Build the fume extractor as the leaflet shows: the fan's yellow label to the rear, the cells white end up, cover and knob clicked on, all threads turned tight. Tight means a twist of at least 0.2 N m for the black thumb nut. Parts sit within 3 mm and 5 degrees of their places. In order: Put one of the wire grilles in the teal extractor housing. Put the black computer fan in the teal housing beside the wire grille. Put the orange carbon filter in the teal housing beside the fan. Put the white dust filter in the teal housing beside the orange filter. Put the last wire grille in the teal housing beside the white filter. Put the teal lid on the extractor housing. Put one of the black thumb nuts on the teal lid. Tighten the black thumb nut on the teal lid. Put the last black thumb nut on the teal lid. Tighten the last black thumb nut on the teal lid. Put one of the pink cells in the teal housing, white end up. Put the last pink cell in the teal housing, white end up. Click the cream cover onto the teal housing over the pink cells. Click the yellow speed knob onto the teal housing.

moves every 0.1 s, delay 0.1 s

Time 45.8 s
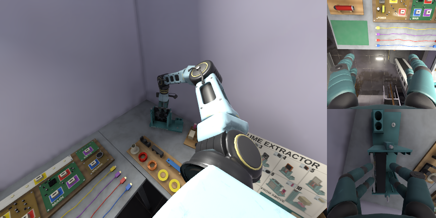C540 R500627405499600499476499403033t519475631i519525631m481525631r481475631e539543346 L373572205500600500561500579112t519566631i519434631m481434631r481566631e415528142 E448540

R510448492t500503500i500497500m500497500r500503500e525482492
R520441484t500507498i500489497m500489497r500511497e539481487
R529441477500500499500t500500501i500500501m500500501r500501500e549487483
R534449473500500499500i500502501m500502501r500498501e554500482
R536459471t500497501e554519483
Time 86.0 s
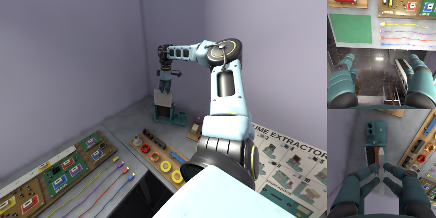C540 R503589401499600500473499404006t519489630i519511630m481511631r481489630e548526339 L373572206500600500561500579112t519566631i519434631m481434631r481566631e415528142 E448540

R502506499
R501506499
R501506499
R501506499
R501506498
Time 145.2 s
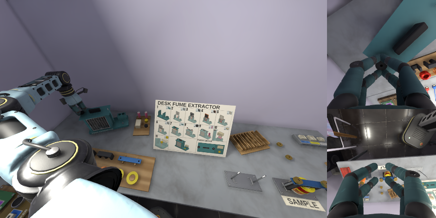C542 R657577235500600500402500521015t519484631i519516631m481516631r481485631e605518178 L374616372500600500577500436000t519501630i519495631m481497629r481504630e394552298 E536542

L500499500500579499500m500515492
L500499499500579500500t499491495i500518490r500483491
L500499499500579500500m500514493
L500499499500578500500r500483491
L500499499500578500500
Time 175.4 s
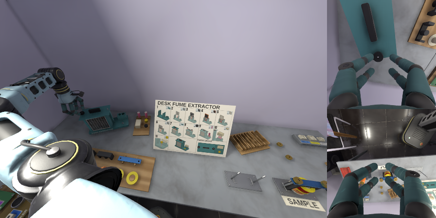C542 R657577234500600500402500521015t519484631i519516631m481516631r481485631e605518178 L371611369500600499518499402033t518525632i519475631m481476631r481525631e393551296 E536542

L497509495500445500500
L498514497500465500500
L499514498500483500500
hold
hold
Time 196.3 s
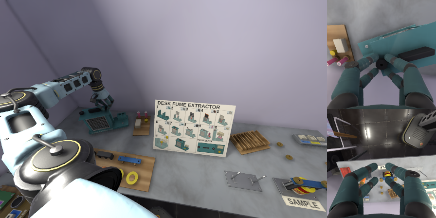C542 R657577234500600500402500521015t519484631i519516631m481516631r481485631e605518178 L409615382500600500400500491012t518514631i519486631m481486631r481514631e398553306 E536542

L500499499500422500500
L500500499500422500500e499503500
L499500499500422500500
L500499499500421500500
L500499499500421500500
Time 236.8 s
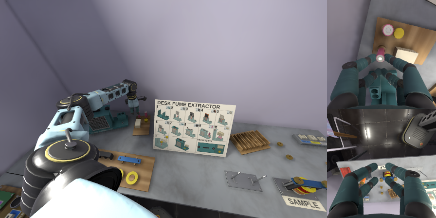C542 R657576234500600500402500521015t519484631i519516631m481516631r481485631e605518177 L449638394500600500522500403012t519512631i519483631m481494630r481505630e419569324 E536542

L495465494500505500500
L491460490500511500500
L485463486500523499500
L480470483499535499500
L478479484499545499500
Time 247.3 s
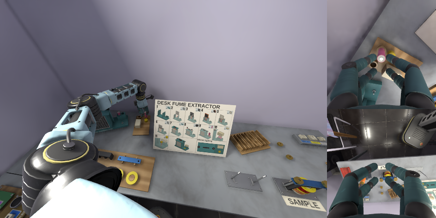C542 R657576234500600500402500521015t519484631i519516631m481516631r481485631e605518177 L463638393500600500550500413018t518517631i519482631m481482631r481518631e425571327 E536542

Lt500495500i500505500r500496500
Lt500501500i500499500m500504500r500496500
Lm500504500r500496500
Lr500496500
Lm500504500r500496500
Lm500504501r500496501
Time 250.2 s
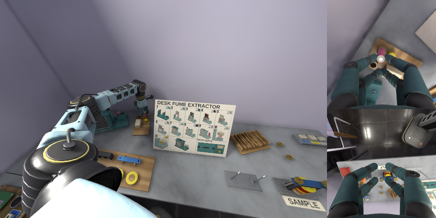C542 R657576234500600500402500521015t519484631i519516631m481516631r481485631e605518177 L463638393501600501550500413012t518513630i519485631m481495630r481505631e424571327 E536542

L495465496499505501500
L490459492499511501500
L483463488500524500500
L478469486500535500500
L476478486499545500500
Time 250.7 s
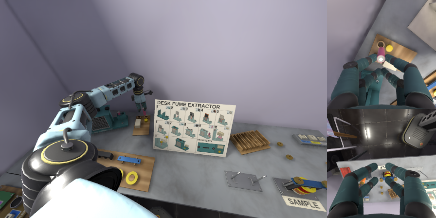C542 R657576234500600500402500520015t519484631i519516631m481516631r481485631e605518177 L460626391500600500540500408012t518513630i519485631m481495630r481505631e420567326 E536542

L476485487499551500500
L478489490499554500500
L479491492499555500500
L480492494499555500500
L481492496500555500500
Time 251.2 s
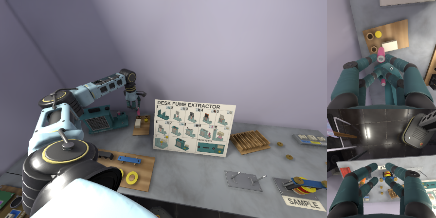C542 R657576234500600500402500521015t519484631i519516631m481516631r481485631e605518178 L452619387500600500472500404012t518513630i519485631m481495630r481505631e412562321 E536542

L482492498500555500500
L483492500500556500500
L482492501499555500500
L482492502499555500500
L483492503499555500500
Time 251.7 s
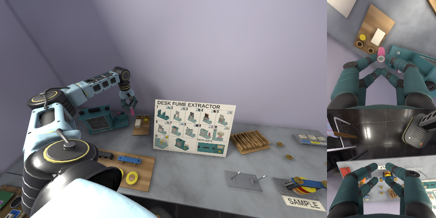C542 R657576234500600500402500521015t519484631i519516631m481516631r481485631e605518178 L444616386500600500412500452012t518513630i519485631m481495630r481505631e409560318 E536542

L483493505500556500500
L482493507500556500500
L481494510500555500500
L480497512500554500500
L479502515500552500500
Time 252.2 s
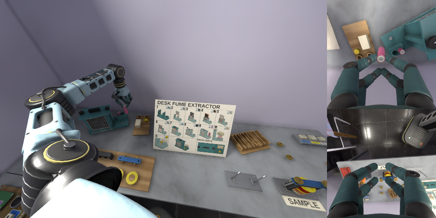C542 R657576234500600500402500521015t519484631i519516631m481516631r481485631e605518178 L437614389500600499404500528012t518513630i519485631m481495630r481505631e408559318 E536542

L480511516500545500500e510504508
L482519516500536500500
L487523512501523500500
L492522508501513500500
L496516503
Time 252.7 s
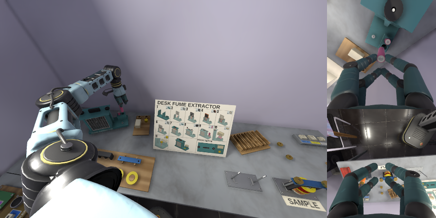C542 R657576234500600500402500521015t519484631i519516631m481516631r481485631e605518178 L429619395500600499436501577012t518513630i519485631m481495630r481505631e412562321 E536542

hold
hold
hold
hold
L500500499
L501501499
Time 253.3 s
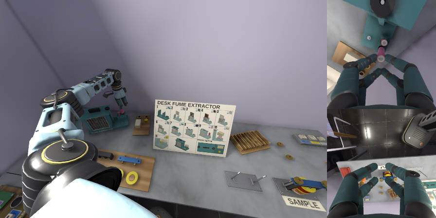C542 R657576234500600500402500521015t519484631i519516631m481516631r481485631e605518178 L428623396500600499440500580012t518513630i519485631m481495630r481505631e413563322 E536542

L501502499
L500504499
L500505498
L500506498
L500506499
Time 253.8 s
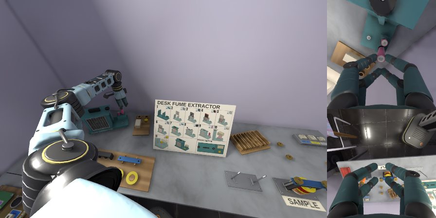C542 R657576234500600500402500521015t519484631i519516631m481516631r481485631e605518178 L429624396500600499440500580012t518513630i519485631m481495630r481505631e413563322 E536542

L500506499
L500505499
hold
hold
hold
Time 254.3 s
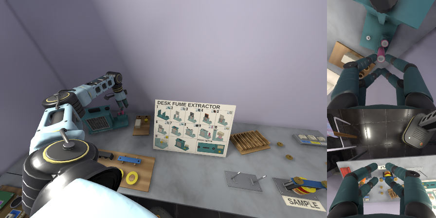C542 R657576234500600500402500521015t519484631i519516631m481516631r481485631e605518178 L429627396500600499440500580012t518513630i519485631m481495630r481505631e414564322 E536542

hold
L499509499
L499519499
L500525499
L500523499t500489495i500518492m500517491r500482490
L500515499t500496499i500506498m500506498r500494498
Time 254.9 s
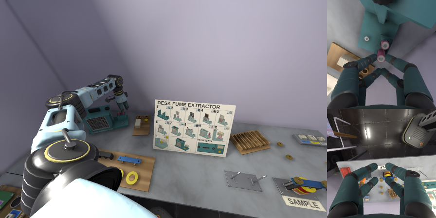C542 R657576234500600500402500521015t519484631i519516631m481516631r481485631e605518178 L429633396500600499440501580012t518513630i519485631m481495630r481505631e415565322 E536542

Lt500501500i500499500m500499500r500501500
L500502498500500500500t500503500i500497500m500497500r500503500
Lt500505500i500495500m500495500r500505500
Lt500510500i500490500m500486500r500515500
Lt500508500i500493500r500514500
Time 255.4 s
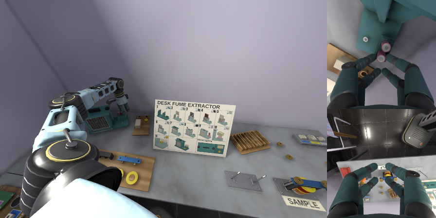C542 R657576234500600500402500521015t519484631i519516631m481516631r481485631e605518178 L429636396500600499440501580020t518517631i519481631m481491631r481509631e415567323 E536542

Lt500503500i500498500
Li500502500m500495500
hold
hold
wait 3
L501489499
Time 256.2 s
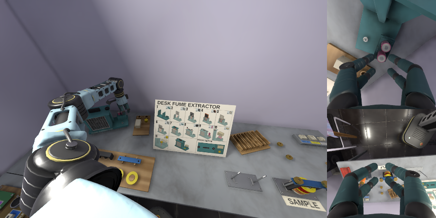C542 R657576234500600500402500521015t519484631i519516631m481516631r481485631e605518178 L429636396500600499440501580028t518522631i519478631m481478631r481522631e415567322 E536542

L502479497500499500500t500506500i500494500m500493500r500507500
L508469493500495500500t500511500i500489500m500488500r500511500
L514466488500489500500
L522471483500479500500m500493500
L528480479500469500500
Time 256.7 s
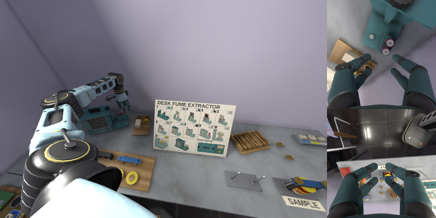C542 R657576234500600500402500521015t519484631i519516631m481516631r481485631e605518177 L432627394500600499434500575047t518532631i519469631m481469631r481531631e413564321 E536542

L533492476500460500500
L535503473500455500500
L536514472500453500500
L536522472500455499500
L532531475500463499500
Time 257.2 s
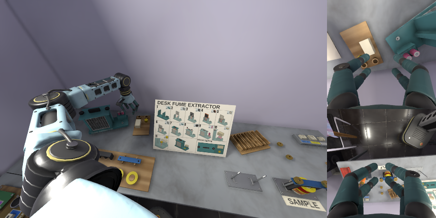C542 R657576234500600500402500521015t519484631i519516631m481516631r481485631e605518178 L445626385499600500404499527049t518533631i519467631m481467631r481532631e409561318 E536542

L527536480500474499500
L517534486500484499500
L509528492
L504517496
hold
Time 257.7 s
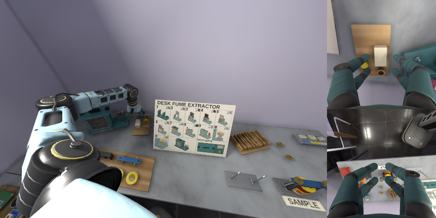C542 R657576234500600500402500521015t519484631i519516631m481516631r481485631e605518178 L454638379500600500400500497049t518533631i519467631m481467631r481532631e410564318 E536542

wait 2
L499500499
hold
L499504499
L500512499
L500519498
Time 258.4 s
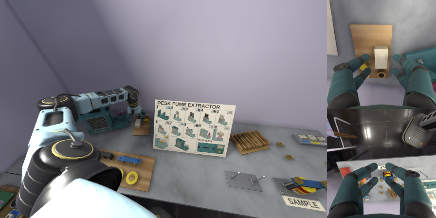C542 R657576234500600500402500521015t519484631i519516631m481516631r481485631e605518178 L454640378500600500400500497049t518533631i519467631m481467631r481532631e410565319 E536542

L500521498
L500517498t500495500i500505500m500505500r500495500
L499510499
Li500505500m500505500r500495500e502499502
Lt500496500i500505500m500505500r500495500
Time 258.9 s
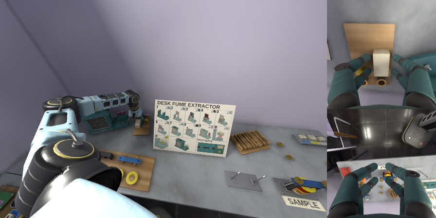C542 R657576234500600500402500521015t519484631i519516631m481516631r481485631e605518178 L454647378500600500400500497044t518529631i519470631m481470631r481530631e411567319 E536542

Lt500496500i500505500m500505500r500495500
Lt500496500i500505500m500505500r500495500
Lt500496500i500505500m500506500r500495500
Lt500496500i500505500m500505500r500495500
Lt500496499i500508498m500508498r500492498
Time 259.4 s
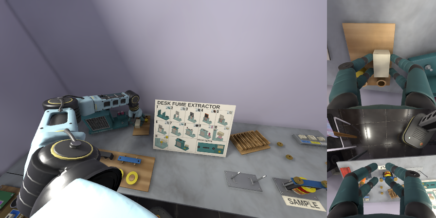C542 R657576234500600500402500521015t519484631i519516631m481516631r481485631e605518178 L454648378500600500400500497032t518524631i519476631m481476632r481524631e411567320 E536542

Lt500484494i500525490m500526489r500474489
Lt500474488i500540478m500540477r500460477
Lt500471486i500543473m500544472r500456472
L500499499r500457473
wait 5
L499489500
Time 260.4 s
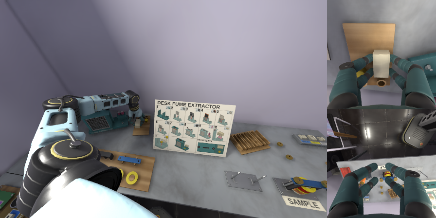C542 R657576234500600500402500521015t519484631i519516631m481516631r481485631e605518178 L454648378500600500400500497027t518521630i519478631m481478631r481521631e411567320 E536542

L496478501500502500500
L490464503500507500500
L483454507500514500500
L474452511499525500500
L468455513499535500500
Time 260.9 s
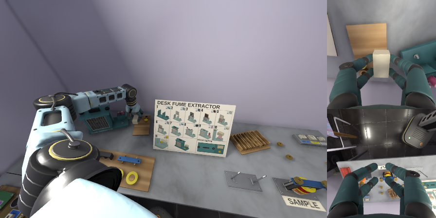C542 R657576234500600500402500521015t519484631i519516631m481516631r481485631e605518178 L451636380500600500400500507027t518521630i519478631m481478631r481521631e409563318 E536542

L465463515499543500500
L464470515499547500500
L465476515499550500500
L465480515500551500500
L465486515500549499500
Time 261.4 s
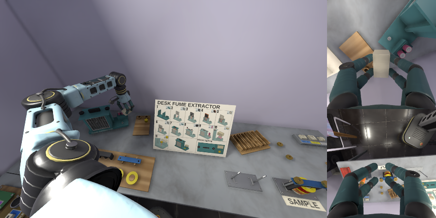C542 R657576234500600500402500521015t519484631i519516631m481516631r481485631e605518178 L437622386500600499423501563027t518521630i519478631m481478631r481521631e407559316 E536542

L465492515500545499500
L468503513500536500500
L473513511500527500500
L481519507500517501500
L489520504
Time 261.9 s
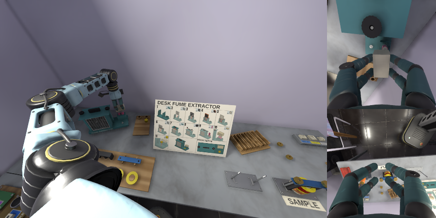C542 R657576234500600500402500521015t519484631i519516631m481516631r481485631e605518178 L424622392501600498466502594027t518521630i519478631m481478631r481521631e408560318 E536542

L495514501501504501500
hold
hold
hold
hold
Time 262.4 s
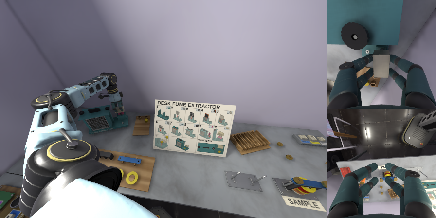C542 R657576234500600500402500521015t519484631i519516631m481516631r481485631e605518178 L422627393500600498471502596027t518521630i519478631m481478631r481521631e409562319 E536542

L500500499
L500501498501500499500
L499502498
L499503498501499499500
L499504499
L500505499
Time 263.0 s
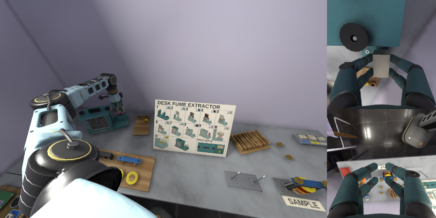C542 R657576234500600500402500521015t519484631i519516631m481516631r481485631e605518178 L422628393501600499471501596027t518521630i519478631m481478631r481521631e409562318 E536542

L500505499
L500505499
L500505499
L500506499
L500506499
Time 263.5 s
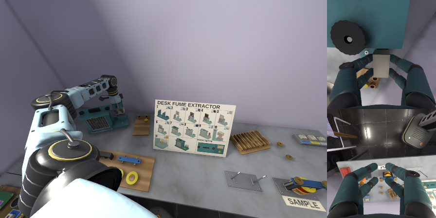C542 R657576234500600500402500521015t519484631i519516631m481516631r481485631e605518178 L422630393501600499471501596027t518521630i519478631m481478631r481521631e409562318 E536542

L500506499
L500505498
L500505498t501473487
L500506498
L500506499
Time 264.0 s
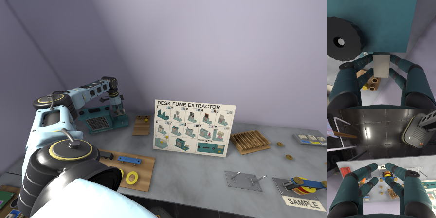C542 R657576234500600500402500521015t519484631i519516631m481516631r481485631e605518178 L422633392501600499471501596027t518521630i519478631m481478631r481521631e410563318 E536542

L500505499
L500503499
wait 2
L499503499t500467482i500550461m500550461r500451462
L499505499t500465480i500551458m500551458r500449459
L499507499m500552457r500449458
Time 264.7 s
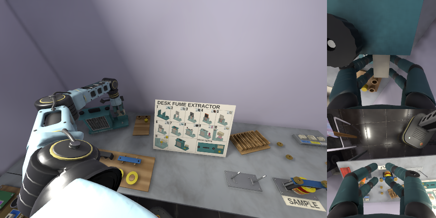C542 R657576234500600500402500521015t519484631i519516631m481516631r481485631e605518178 L422635393501600499471501596027t519521630i519478631m481478631r481521631e410564319 E536542

L499509499
L499511499
L499513499
Lt500464479
L499513500
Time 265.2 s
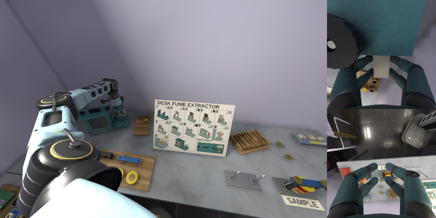C542 R657577235500600500402500521015t519484631i519516631m481516631r481485631e605518179 L422635393501600500471500596026t519521629i519479630m481479631r481521631e410564320 E536542

hold
hold
hold
L499508499
L499504499
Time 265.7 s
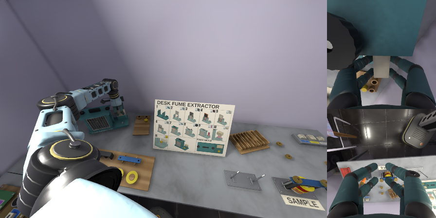C542 R657577235500600500402500521015t519484631i519516631m481516631r481485631e604518179 L422635394501600500471500596026t519521629i519479630m481479630r481521631e410565321 E536542

L499500499
L499497499
L499496499
hold
hold
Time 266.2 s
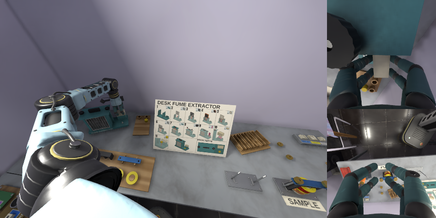C542 R657576234500600500402500521015t519484631i519516631m481516631r481485631e605518178 L422635392501600499471501596026t519521629i519478630m481479631r481521631e410564319 E536542

hold
L499498499
L499499499t500472486i500543473m500543472r500457472
L500500499t500490497i500517494m500517494r500483494
Lt500501500i500499500m500499500r500501500
Lt500503500i500497500m500497500r500503500
Lt500505500i500495500m500495500r500505500
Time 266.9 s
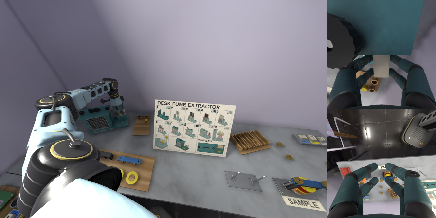C542 R657576234500600500402500520015t519484631i519516631m481516631r481485631e605518178 L422635393501600499471501596030t519523630i519476631m481477631r481523631e410564319 E536542

Lt500508501i500492500m500492500r500509500
Lt500508501
Lt500505501r500505500
Li500498500m500498500
hold
hold
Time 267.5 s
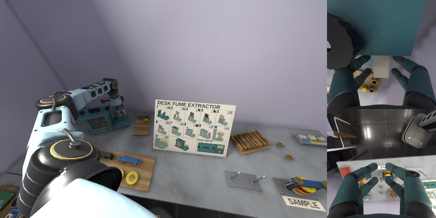C542 R657576234500600500402500521015t519484631i519516631m481516631r481485631e605518178 L422635393501600499471501596047t519532631i519469631m481469631r481531631e410564319 E536542

hold
L499487498
L500476497500499500500t500495500i500504500m500504500r500496500
L505468492500492500500t500490498i500515497m500515497r500485497
L511469487500482500500t500496500i500504500m500504500r500496500
L516476482500469500500t500486496i500521494m500521494r500479494
L519485480500457500500t500502501i500496501m500496501r500504501
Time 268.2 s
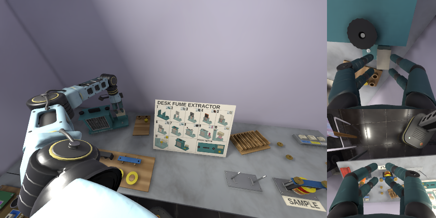C542 R657576234500600500402500521015t519484631i519516631m481516631r481485631e605518178 L423627391501600500463501593032t519525630i519477629m481477630r481523630e407560317 E536542

L520493480499449500500
L520498481499445500500
L519500484499443500500i500494502
L518501486500442500500
L518501488500441500500
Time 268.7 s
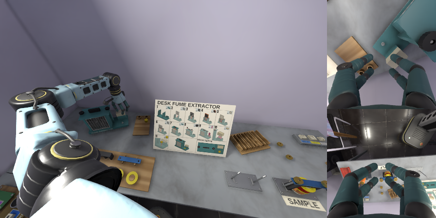C542 R657576234500600500402500521015t519484631i519516631m481516631r481485631e605518178 L431623384500600500413500549036t519526631i519474630m481474631r481526631e404556313 E536542

L517501489500441500500
L517501491500441499500
L516501492500442499500
L516501493500442500500
L516501494500442500500
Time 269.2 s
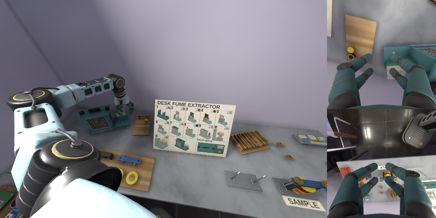C542 R657576234500600500402500521015t519484631i519516631m481516631r481485631e605518178 L439624380500600500405500469038t519527631i519473631m481473631r481527631e403556313 E536542

L517501495500442500500
L518501496500441500500
L518501497500441500500
L518502498500442500500
L519502499500442500500
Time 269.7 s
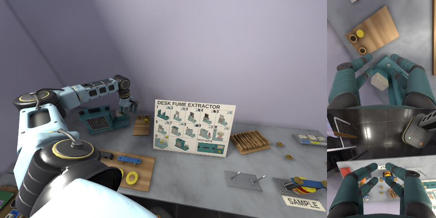C542 R657576234500600500402500521015t519484631i519516631m481516631r481485631e605518178 L446625378499600500459500409038t519527631i519473631m481473631r481527631e405558315 E536542

L519502500500442500500e509507509
L521503501501441500500e510506510
L522506503501442500500
L525511505501442500500
L527517506500445500500
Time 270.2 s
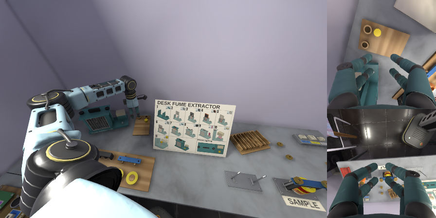C542 R657576234500600500402500521015t519484631i519516631m481516631r481485631e605518178 L454626379499600500539500408038t519527631i519473631m481473631r481527631e409561318 E536542

L527527507500452500500
L524535507501462500500
L517536505501475500500
L509531503
L504520501
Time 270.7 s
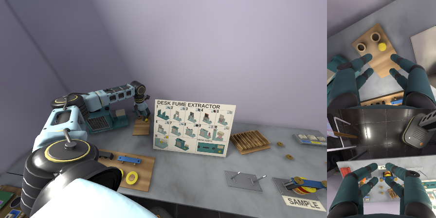C542 R657576234500600500402500521015t519484631i519516631m481516631r481485631e605518178 L464637382499600499586500449038t519527631i519473631m481473631r481527631e417568323 E536542

L501510500
hold
hold
hold
hold
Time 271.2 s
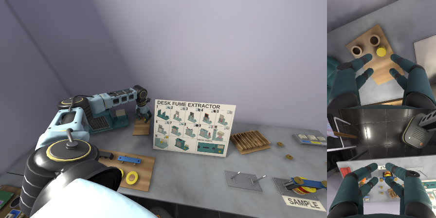C542 R657576234500600500402500521015t519484631i519516631m481516631r481485631e605518178 L465642382499600500588500452038t519527631i519473631m481473631r481527631e419570324 E536542

L500507500500495499500
L501514500501491499500
L501520500501491499500
L500520500t500495500i500506499m500504500r500496500
L499515499
L499508499500499500500i500505500m500504500
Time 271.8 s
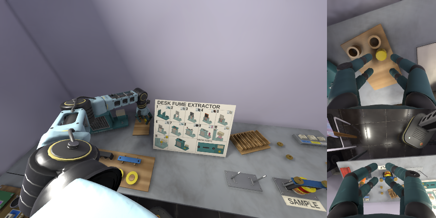C542 R657576234500600500402500521015t519484631i519516631m481516631r481485631e605518178 L466647383500600500592500460037t519526631i519473631m481474631r481526631e420572324 E536542

Lt500495500i500504500m500504500r500496500
Lt500495500i500504500m500504500r500496500
Li500505500m500504500
Li500501500m500504500r500496500
Lt500501500i500499500m500504500r500496500
